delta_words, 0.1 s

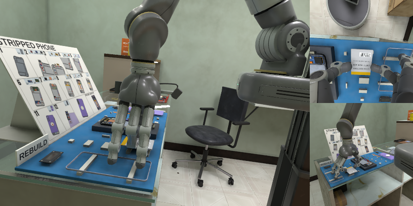R -28 207 478, 0 100 0, -10 0 -99, 48, tips 0 -37 160, 30 108 169, 0 34 161, -30 107 170. Base. Camera 240, 2 21 98, 100 -10 0

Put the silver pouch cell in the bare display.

R left 9 up 13 away 37 tipaway 0 close 15t500502499i500498502m500497499r500499501 B500500500
